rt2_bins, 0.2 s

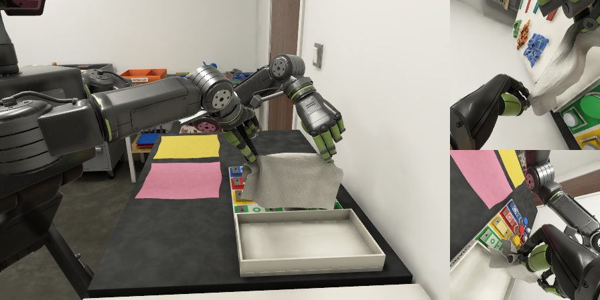R 511 240 203, 42 27 -86, -54 84 0, 0, tips 15 33 125, 23 46 124, 6 46 125, -10 43 56, -22 41 51. L 663 337 201, 42 27 -87, -54 84 0, 0, tips 18 -47 123, 24 -60 125, 6 -41 122, -11 -43 56, -22 -41 51. Base. Camera 804 -361 494, -48 79 -38, 86 51 -2

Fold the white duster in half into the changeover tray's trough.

0 128 128 128 128 128 128 255 128 128 128 128 128 128 128 128 128 128 128 128 128 128 128 128 128 128 128 128 128 255 128 128 128 128 128 128 128 128 128 128 128 128 128 128 128 128 128 128
